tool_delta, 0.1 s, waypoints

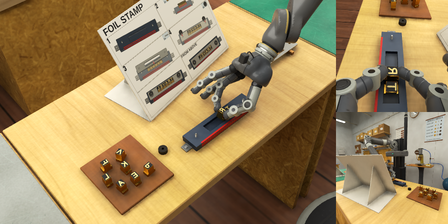R 103 831 796, -62 61 -49, -63 -3 77, 14, tips 0 -19 175, 30 94 176, 0 19 178, -30 95 176. Camera 882, -5 72 69, 100 7 0

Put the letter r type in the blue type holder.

R496500499500500500486t500511496i500500500m500483493r500500500
